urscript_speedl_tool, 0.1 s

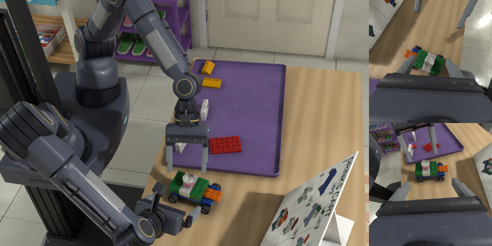R -91 974 688, 33 57 75, 92 0 -40, 110. L -62 980 810, -7 81 -59, -99 1 12, 82. Base. Camera 1093, -5 71 71, 100 7 0

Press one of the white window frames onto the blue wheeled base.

speedl(in_tool([0.004, -0.004, 0.000, 0.00, 0.00, 0.00]), a=5) # right
rq_move(0) # right
speedl(in_tool([-0.073, 0.014, -0.082, 0.36, 0.16, -0.50]), a=5) # left
rq_move(66) # left
set_base([0.000, 0.000, 0.00])
